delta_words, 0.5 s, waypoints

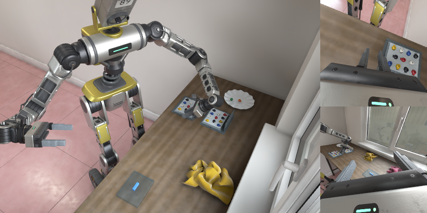R -310 726 639, 99 7 7, 9 -36 -93, 110. L 184 1014 1069, -64 72 26, 37 0 93, 26. Base. Camera 1821, 3 67 74, 100 -4 0

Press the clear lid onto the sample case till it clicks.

R right 0 L left 90 near 152 ccw 33 tipleft 2 B500500500
